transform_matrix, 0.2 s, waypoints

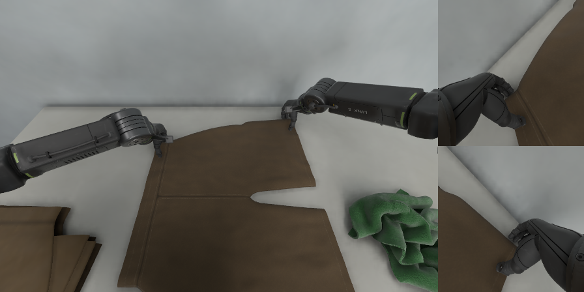R 672 -248 817, 0 0 -100, 99 11 0, 52, tips 13 7 105, 18 71 105, 4 72 105, -10 72 102, -24 74 92. L 552 185 816, 0 0 -100, -100 0 0, 52, tips 13 -7 105, 18 -71 105, 4 -71 105, -10 -73 102, -24 -74 91. Base. Head 0 49. Camera 133 0 1299, 66 0 -75, 0 -100 0
right matrix: -0.113 0.994 -0.001 0.672 0.994 0.113 0.005 -0.248 0.005 -0.001 -1.000 0.817; gripper: 0.052; thumb: 0.013 0.007 0.105; index: 0.018 0.071 0.105; middle: 0.004 0.072 0.105; ring: -0.010 0.072 0.102; little: -0.024 0.074 0.092
left matrix: 0.001 -1.000 0.002 0.552 -1.000 -0.001 0.001 0.185 -0.001 -0.002 -1.000 0.816; gripper: 0.052; thumb: 0.013 -0.007 0.105; index: 0.018 -0.071 0.105; middle: 0.004 -0.071 0.105; ring: -0.010 -0.073 0.102; little: -0.024 -0.074 0.091
base: 0.000 0.000 0.000
head: 0.000 0.850

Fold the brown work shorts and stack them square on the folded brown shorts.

right matrix: -0.113 0.994 0.000 0.671 0.994 0.113 0.005 -0.248 0.005 0.000 -1.000 0.815; thumb: 0.013 0.007 0.104; middle: 0.004 0.071 0.105; little: -0.023 0.075 0.092
left matrix: 0.000 -1.000 0.002 0.552 -1.000 0.000 0.000 0.184 0.000 -0.002 -1.000 0.815; index: 0.018 -0.070 0.105; ring: -0.010 -0.070 0.102; little: -0.024 -0.071 0.091
